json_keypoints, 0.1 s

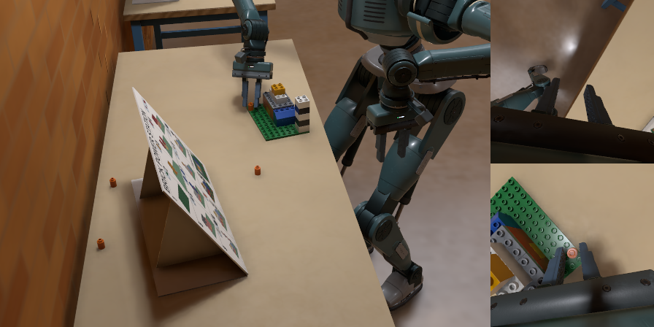R 348 -195 29, 32 28 -91, 67 -75 0, 23. L 371 379 167, 0 0 -100, 95 -31 0, 39. Base. Camera 1271 1176 977, -45 -69 -58, -82 57 -4
{"right": {"points": [310.0, -228.8, 137.8, 333.5, -179.1, 29.0, 362.5, -211.6, 29.1]}, "left": {"points": [372.0, 379.3, 287.5, 399.7, 370.1, 167.3, 343.2, 388.5, 167.6]}, "base": [0.0, 0.0, 0.000]}

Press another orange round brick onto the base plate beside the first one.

{"right": {"points": [309.7, -228.5, 145.0, 330.8, -176.5, 36.0, 364.0, -213.6, 36.1]}, "left": {"points": [372.0, 379.3, 287.4, 399.7, 370.1, 167.3, 343.2, 388.5, 167.5]}, "base": [-0.2, 0.0, 0.000]}
